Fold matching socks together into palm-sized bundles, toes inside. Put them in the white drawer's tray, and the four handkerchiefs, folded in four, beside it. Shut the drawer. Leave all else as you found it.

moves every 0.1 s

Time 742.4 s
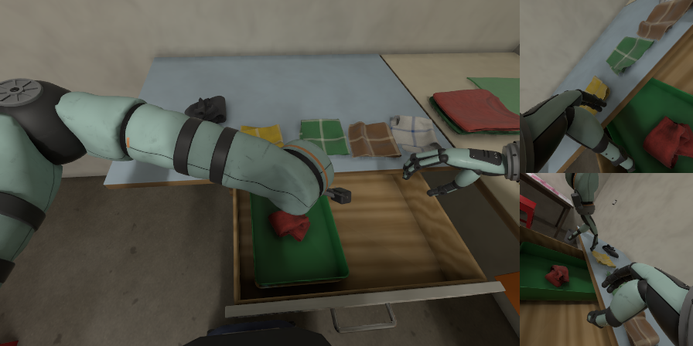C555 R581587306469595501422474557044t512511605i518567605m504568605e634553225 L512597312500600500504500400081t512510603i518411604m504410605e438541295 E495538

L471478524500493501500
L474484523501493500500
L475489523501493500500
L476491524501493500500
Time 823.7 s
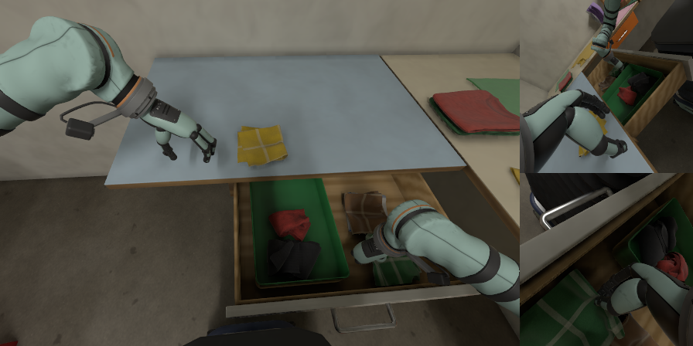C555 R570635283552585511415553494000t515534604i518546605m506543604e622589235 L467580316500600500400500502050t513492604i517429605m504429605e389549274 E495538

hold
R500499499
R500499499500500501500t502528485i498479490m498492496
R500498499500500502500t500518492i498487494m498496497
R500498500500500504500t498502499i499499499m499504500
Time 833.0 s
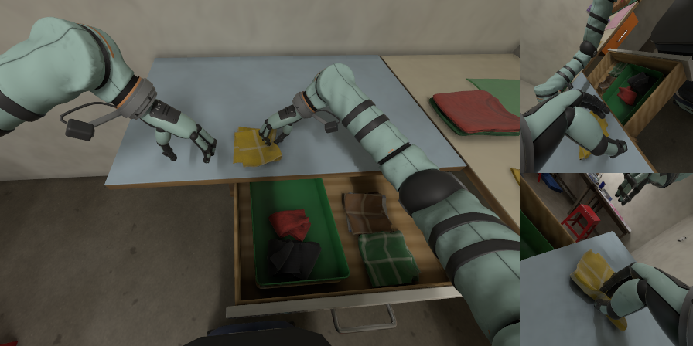C555 R511608352485599503402486488005t513533603i517549604m504551604e575579294 L467580316500600500400500502050t513492604i517429605m504429605e389549274 E495538

R499499499t502519491i500487495m500493497
R498499499t502520490i499486494m500492497
R498499499500500501500t502521489
Rt503522488i499484493m501492497
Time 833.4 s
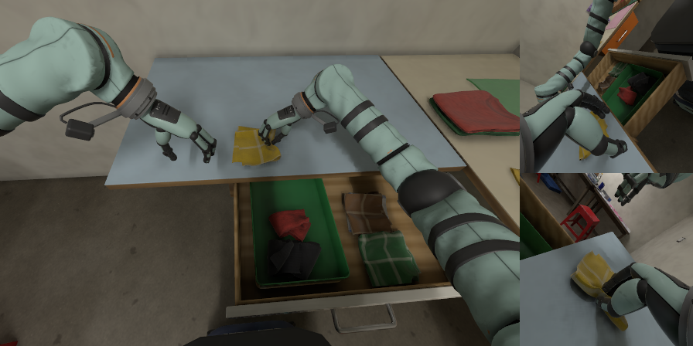C555 R510608352484599503402485488000t513536602i516548604m503549604e574579294 L467580316500600500400500502050t513492604i517429605m504429605e389549274 E495538

Rt504524487i501483492m501491496
hold
Ri502482492
Rt504525486m500490496
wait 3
R500497498i501481491
R500495498500500499500
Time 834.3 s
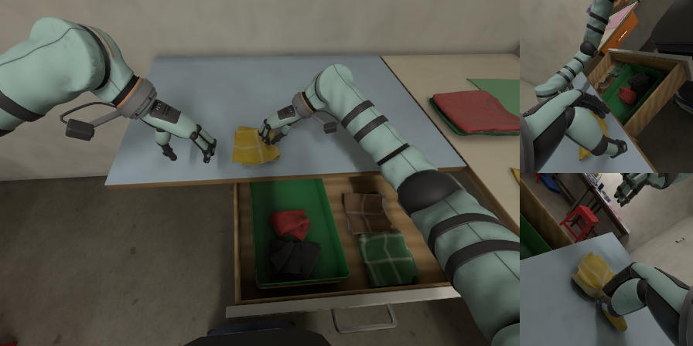C555 R510607352484599503402485488000t513535602i516548604m503548604e575579294 L467580316500600500400500502050t513492604i517429605m504429605e389549274 E495538

R500491499500500498500t504526486i501481491m501490496
R500487499500500498500
R500484499501500497500m500490495
R500483498501500497500
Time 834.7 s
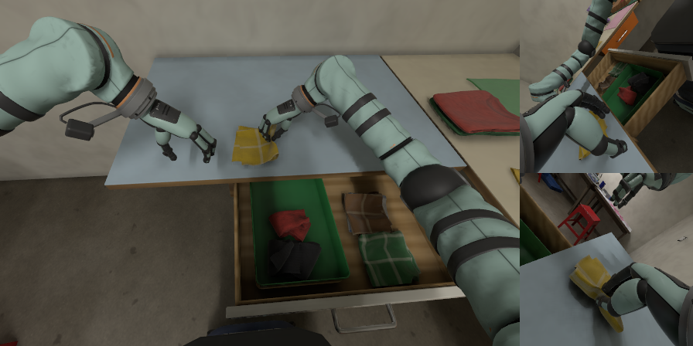C555 R510603352488599504401488488000t513535603i517547604m504547605e575576295 L467580316500600500400500502050t513492604i517429605m504429605e389549274 E495538

R500481498500500497500t504527485m500490495
R500480498500500497500i500480490
R501477498501500497500
R501475497501500497500
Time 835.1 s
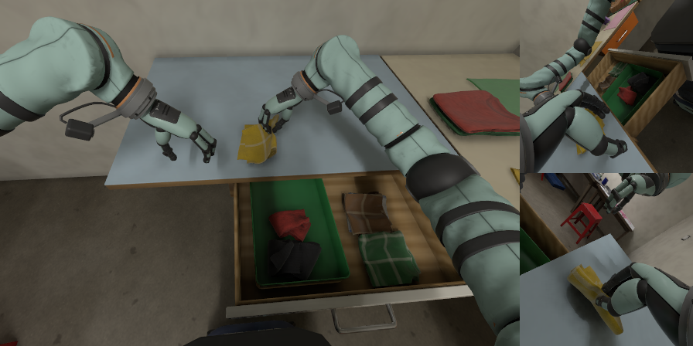C555 R510594352492600505401493488000t513535603i517547605m504547605e575571297 L467580316500600500400500502050t513492604i517429605m504429605e389549274 E495538

R501476496500500497500
R503478495500500497500
R507478493500501498500
R511478491500502499500
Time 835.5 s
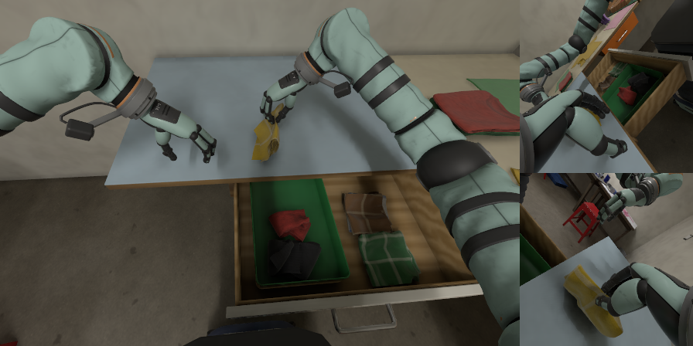C555 R512585350497600505401497489000t514535603i517547605m504547605e577565298 L467580316500600500400500502050t513492604i517429605m504429605e389549274 E495538

R516479488500502499500
R518480487e515495497
R518482487499501499500
R517484489499502499500
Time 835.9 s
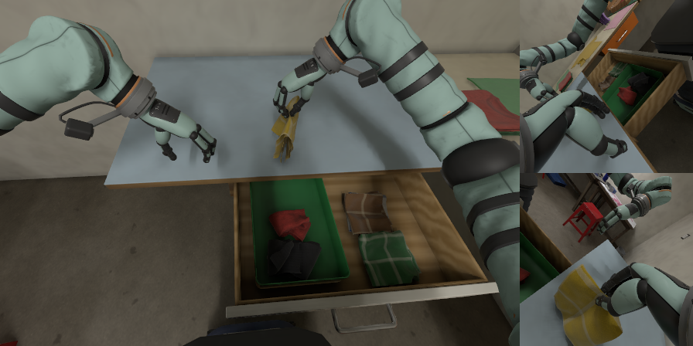C555 R519576345498600505400499491000t514535603i517547605m504547605e585561296 L467580316500600500400500502050t513492604i517429605m504429605e389549274 E495538

R513488491500501499500
R509492493500501499500
R505495496
hold
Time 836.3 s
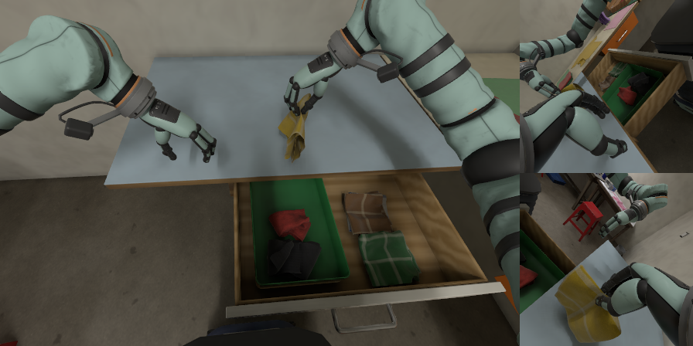C555 R523573342500600505400500493000t514535603i517547605m504547605e590559295 L467580316500600500400500502050t513492604i517429605m504429605e389549274 E495538

hold
hold
hold
hold
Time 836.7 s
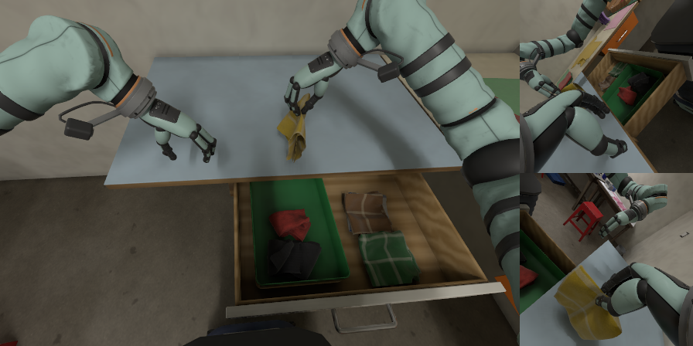C555 R523573342500600505400500493000t514535603i517547605m504547605e590559294 L467580316500600500400500502050t513492604i517429605m504429605e389549274 E495538

hold
hold
hold
hold
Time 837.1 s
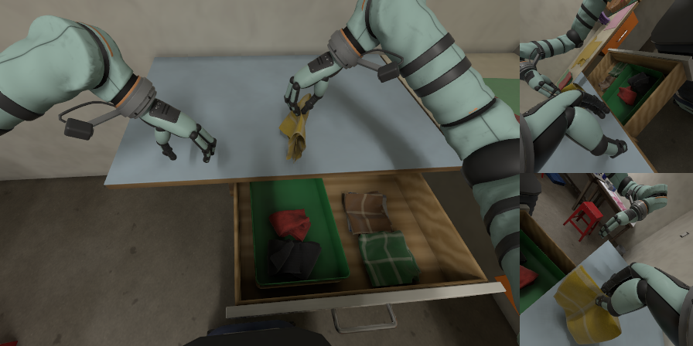C555 R523573342500600505400500493000t514535603i517547605m504547605e590559294 L467580316500600500400500502050t513492604i517429605m504429605e389549274 E495538

hold
hold
hold
hold
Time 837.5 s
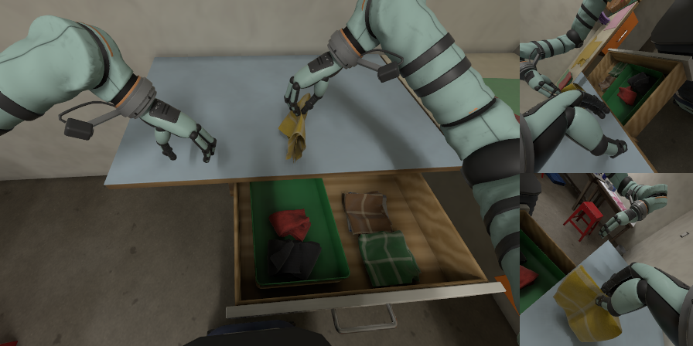C555 R523573342500600505400500493000t514535603i517547605m504547605e590559294 L467580316500600500400500502050t513492604i517429605m504429605e389549274 E495538

hold
hold
hold
hold
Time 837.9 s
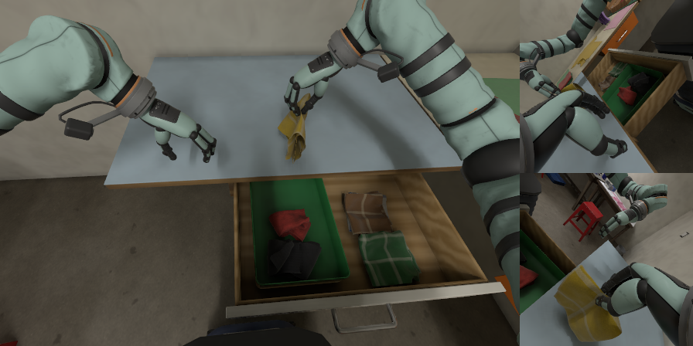C555 R523573342500600505400500493000t514535603i517547605m504547605e590559294 L467580316500600500400500502050t513492604i517429605m504429605e389549274 E495538

hold
hold
hold
hold
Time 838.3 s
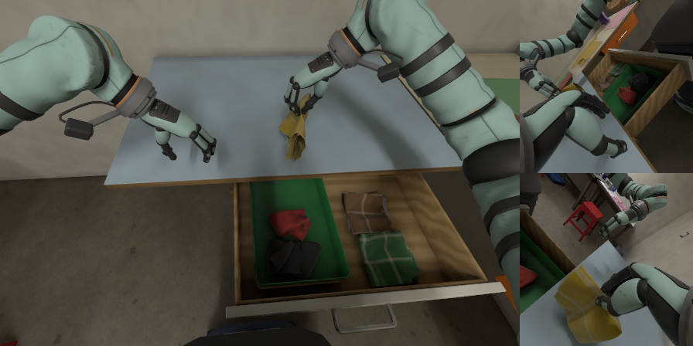C555 R523573342500600505400500493000t514535603i517547605m504547605e590559294 L467580316500600500400500502050t513492604i517429605m504429605e389549274 E495538

hold
hold
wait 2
R504498496
R508498492
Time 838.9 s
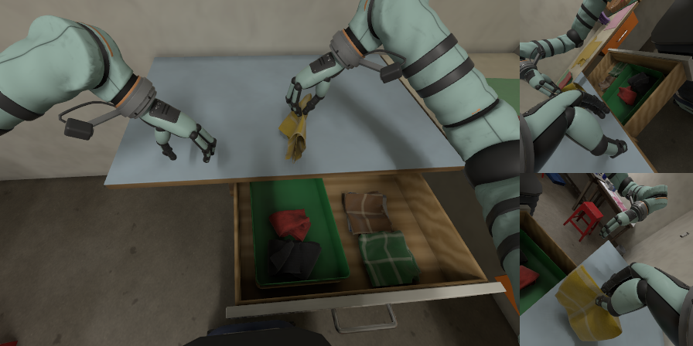C555 R525573341500600505400500493000t514535603i517547605m504547605e591559294 L467580316500600500400500502050t513492604i517429605m504429605e389549274 E495538

R515498487
R521498482500499500500
R526498477
R530498475
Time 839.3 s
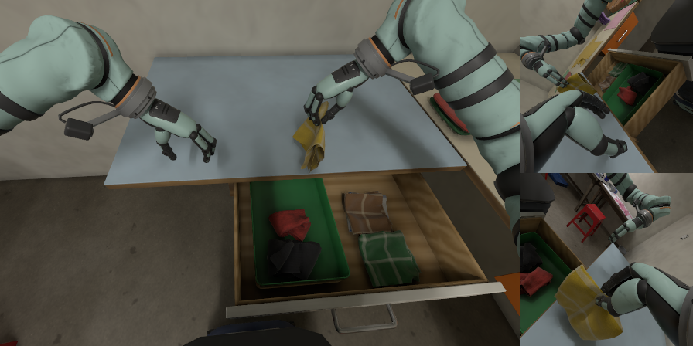C555 R534572333499600506400500493000t514535603i517547605m504547605e600560288 L467580316500600500400500502050t513492604i517429605m504429605e389549274 E495538

R534498473
R535498472499499500500
R534498472e528499472
R534499474e525498472
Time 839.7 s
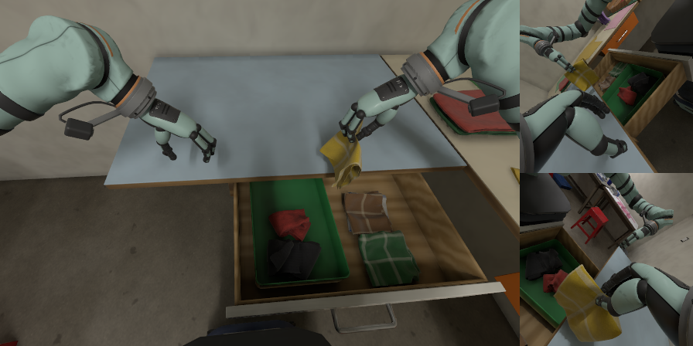C555 R549572321499600506400500492000t514535603i517547605m504547605e614559276 L467580316500600500400500502050t513492604i517429605m504429605e389549274 E495538

R532499476e523496471
R531499477499499499500
R531500477
R532502478499499500500
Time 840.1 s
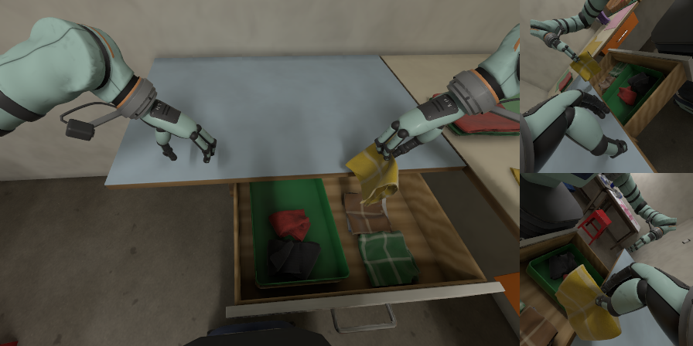C555 R563573312499600506400500491000t514535603i517547605m504547605e624557262 L467580316500600500400500502050t513492604i517429605m504429605e389550274 E495538

R533504478
R533505477e513499468
R533506478499499499500
R533507479
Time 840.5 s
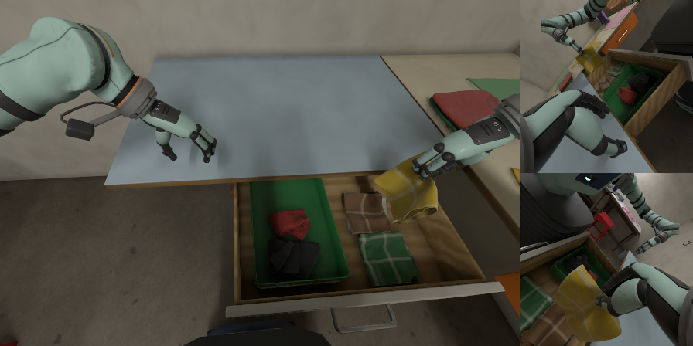C555 R577576303499600506400499490000t514535603i517547605m504547605e631556246 L467580316500600500400500502050t513492604i517429605m504429605e388550274 E495538

R531508480
R529508481
R526509482
R523509484
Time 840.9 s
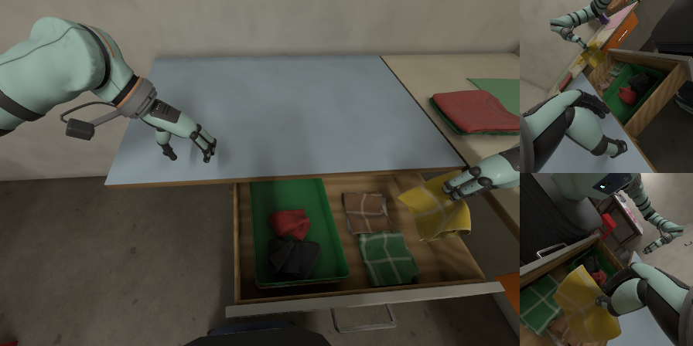C555 R590581295499600506400499490000t514535603i517547605m504547605e633561234 L467580316500600500400500502050t513492604i517429605m504429605e388550274 E495538

R520510486500499499500
R518512488
R516514489
R514516489
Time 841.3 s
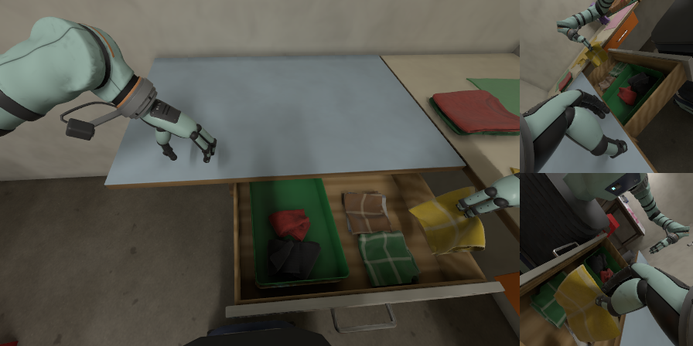C555 R597587290499600506401500489000t514535603i517547605m504547605e633565226 L467580316500600500400500502050t513492604i517429605m504429605e389550274 E495538

R512516490
R511516492e497514493
R509515493
R506513495
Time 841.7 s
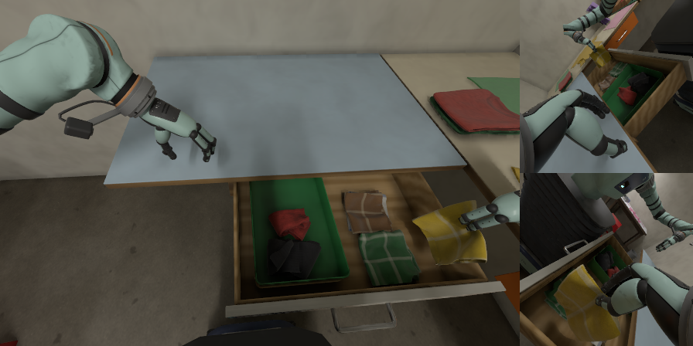C555 R602594287499600506401500490000t514535603i517547605m504547605e631571221 L467579316500600500400500502050t513492604i517429605m504429605e388549274 E495538

R505510497500500499500
R504509497500500498500
R503509497500500497500
R503509497500500497500
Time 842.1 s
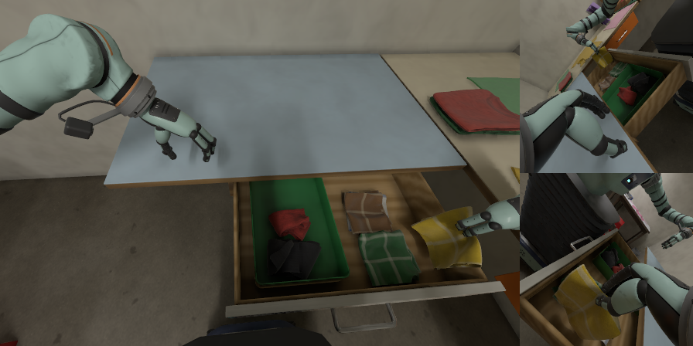C555 R604599286502600505401503490000t514535603i517547605m504547605e630573220 L467579316500600500400500502050t513492604i517429605m504429605e388549274 E495538

R502509497500500497500
R501508498501500497500
R501508498501500497500
R500508498500500496500
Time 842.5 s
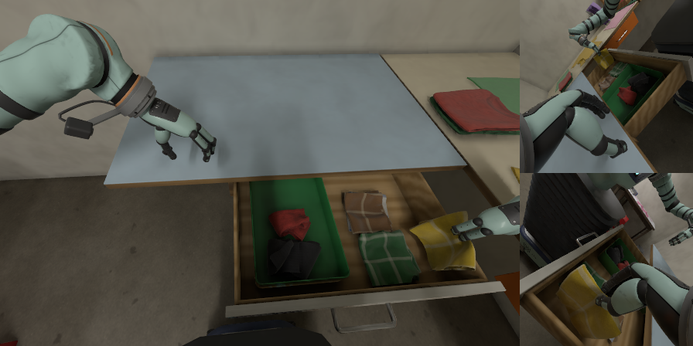C555 R605604285507600506401507490000t514535603i517547605m504547605e629576218 L467580316500600500400500502050t513492604i517429605m504429605e389549274 E495538

R499509498500500495500
R497509499501500494500e496510502
R495509499501500492500e496509502
R494508499501500492500e496508502
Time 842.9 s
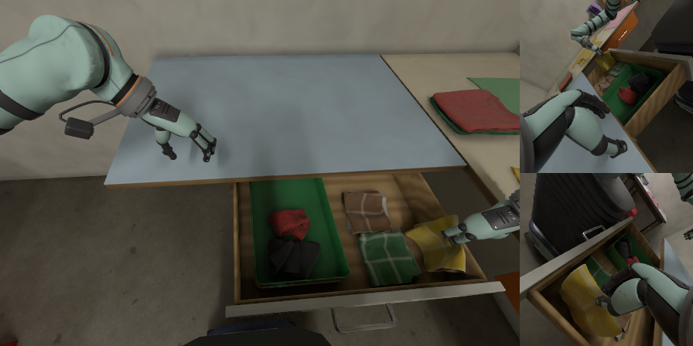C555 R604609285517598507402517490000t514535603i517547605m504547605e628580219 L467580316500600500400500502050t513492604i517429605m504429605e389549275 E495538

R491507498501500493500
R488507497501500493500
R484507498501500493500
R481507498501500494500
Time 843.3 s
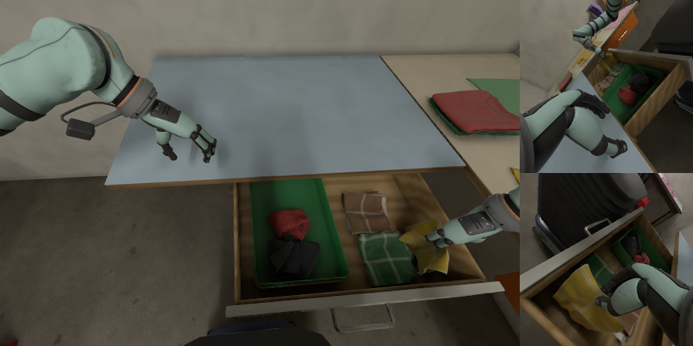C555 R599613285527596508405528490000t514535603i517547605m504547605e627583219 L467580317500600500400500502050t513492604i517429605m504429605e389550275 E495538

R481506497501500495500
R482505497501500495500
R483505497501500495500
R483505497501500496500e496507508
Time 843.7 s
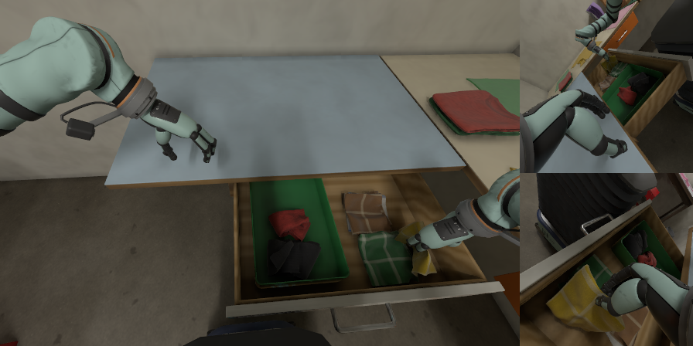C555 R592616284535593509407536490000t514535603i517547605m504547605e626584221 L467580316500600500400500502050t513492604i517429605m504429605e389550275 E495538

R483506498501500496500e496509509
R483507498501500496500e496507510
R484508498501500496500e496507509
R485508497500500496500e495507509
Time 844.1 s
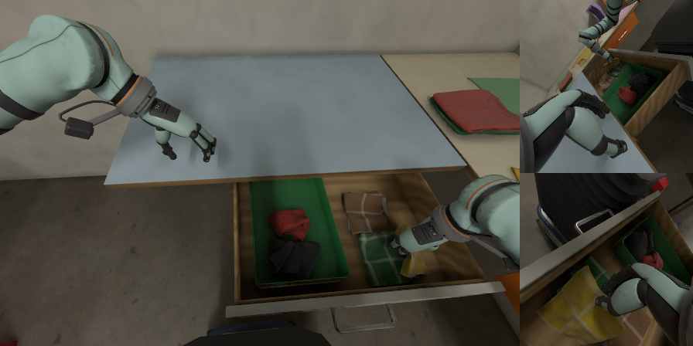C555 R585620284541591509410542491000t514535603i517547605m504547605e624587224 L467580316500600500400500502050t513492604i517429605m504429605e389549274 E495538

R485509497500500496500
R485509498501499497500
R486509498501499497500
R487509498500500497500
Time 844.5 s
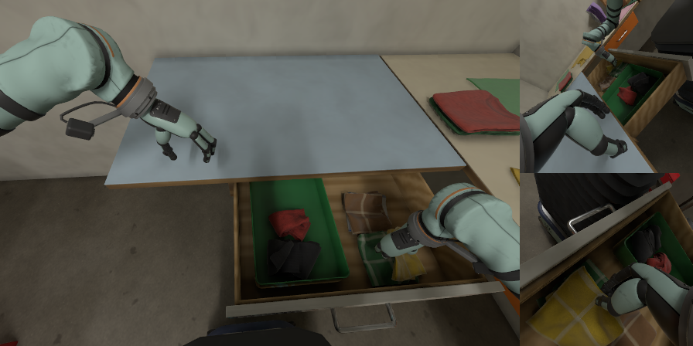C555 R579625283546588510412547490000t514535603i517547605m504547605e622590228 L467580316500600500400500502050t513492604i517429605m504429605e389549275 E495538

R487509498500500498500
R488509498501500498500
R489509498501500498500
R489508498500500498500
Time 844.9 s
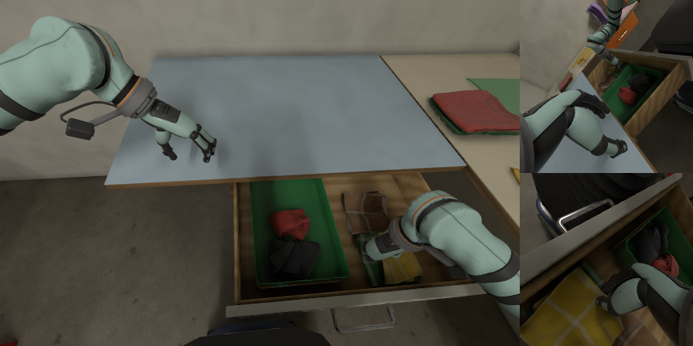C555 R573630283549586510414550491000t514535603i517547604m504547605e619594231 L467580316500600500400500502050t513492604i517429605m504429605e389549275 E495538

R491507498500500497500e492510505
R494506498e493509503
R496502499501500499500
hold
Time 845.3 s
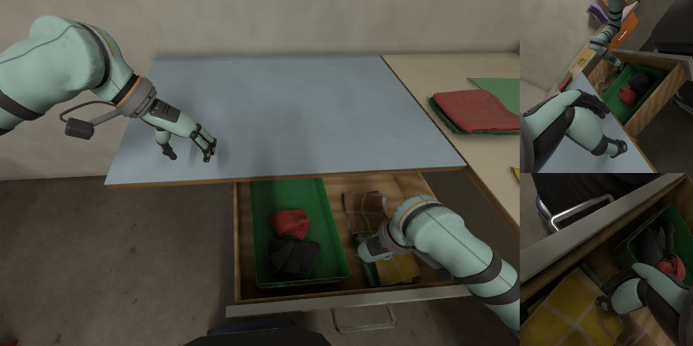C555 R571632283552585511416553491000t514535603i517547604m504547605e617597232 L467580316500600500400500502050t513492604i517429605m504429605e389549274 E495538

hold
hold
R502495499500500501500
R504491499500500502500
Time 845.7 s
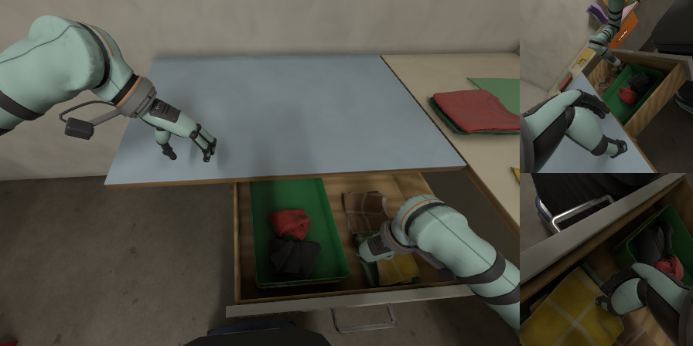C555 R572630283551585511415552491000t514535603i517547604m504547605e618596232 L467580316500600500400500502050t513492604i517429605m504429605e389549274 E495538

R507487500499500503500
R510483501499500503500
R511481500500500503500
R511481500500500503500e508489498
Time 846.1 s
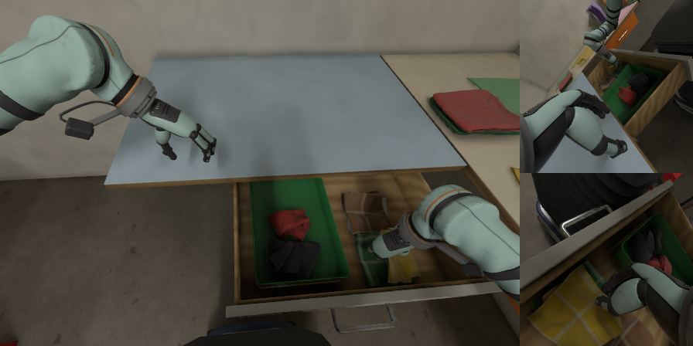C555 R576624283547588511413548491000t514535603i517547604m504547605e622590231 L467580316500600500400500502050t513492604i517429605m504429605e389549274 E495538

R511482501499500503500e506490499
R511483501499500503500
R511482500500500503500
R512482500500500503500
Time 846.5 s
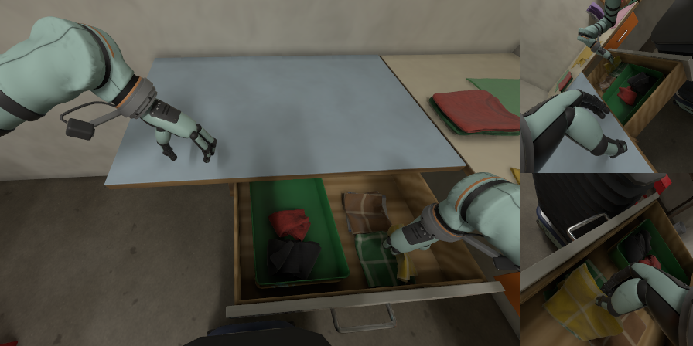C555 R581617284542590510410543490000t514535603i517547605m504547605e625585229 L467580316500600500400500502050t513492604i517429605m504429605e389550275 E495538

R512483501500500503500
R513484501499500503500
R513485500499500503500
R513486500500500503500
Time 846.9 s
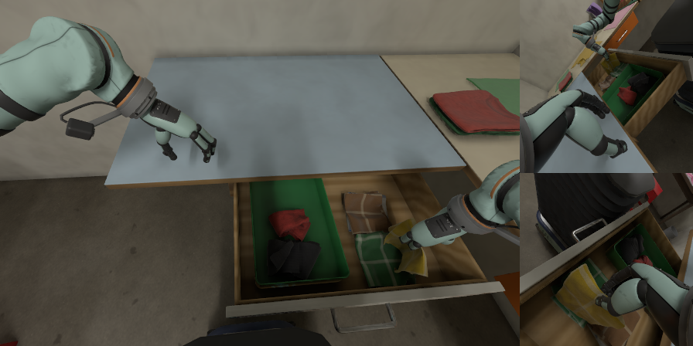C555 R587610284537592509408538490000t514535603i517547605m504547605e628580226 L467580316500600500400500502050t513492604i517429605m504429605e389549274 E495538

R514487500500500503500e502496497
R515488501499501502500e502496498
R515488501499500502500
R515488501500500502500
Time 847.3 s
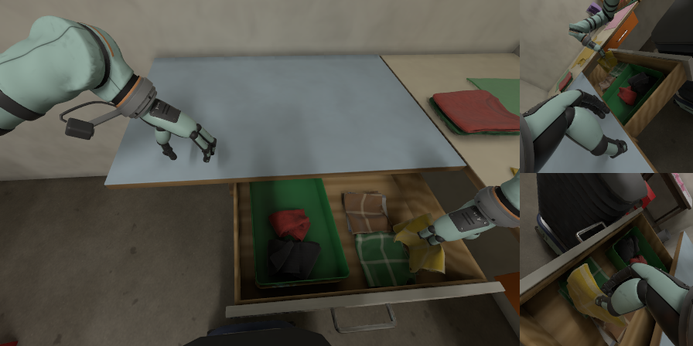C555 R593605285533594509406533490000t514535603i517547605m504547605e629578224 L467580316500600500400500502050t513492604i517429605m504429605e389549274 E495538

R515490500500500502500
R515492500500500502500
R514494501
R513497501
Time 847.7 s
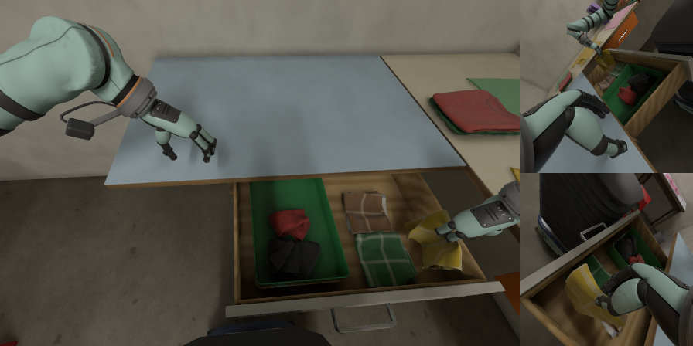C555 R600603286530595509405531490000t514535603i517547605m504547605e630575222 L467580316500600500400500502050t513492604i517429605m504429605e389550275 E495538

R512499500500500500500
R512501499
R512503499
R511503500
